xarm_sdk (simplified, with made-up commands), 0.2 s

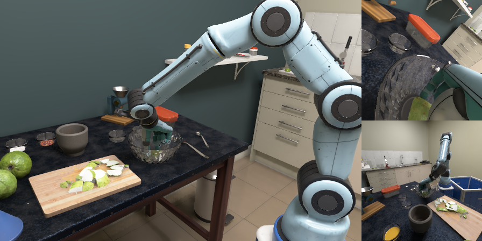R 590 459 23, 1 -1 -100, 89 -45 2, 35, tips 17 19 148, 18 92 149, 7 53 77, -12 50 68, -26 49 62. Camera -337 463 513, 93 -10 -36, -8 -99 6
arm.set_servo_cartesian([589.5, 459.3, 23.2, 179.1, 0.0, 63.0])
arm.set_gripper_position(261)
arm.move_thumb(17.1, 19.4, 147.6)
arm.move_index(17.8, 91.6, 149.4)
arm.move_middle(7.3, 52.9, 77.0)
arm.move_ring(-12.2, 50.3, 68.4)
arm.move_little(-26.1, 49.2, 62.0)

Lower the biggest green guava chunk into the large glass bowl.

arm.set_servo_cartesian([589.5, 459.3, 22.8, 179.1, 0.1, 63.0])
arm.set_gripper_position(294)
arm.move_thumb(17.1, 16.0, 147.6)
arm.move_index(17.8, 94.0, 149.4)
arm.move_middle(7.3, 52.4, 77.7)
arm.move_ring(-12.4, 50.6, 68.3)
arm.move_little(-25.5, 48.7, 62.3)
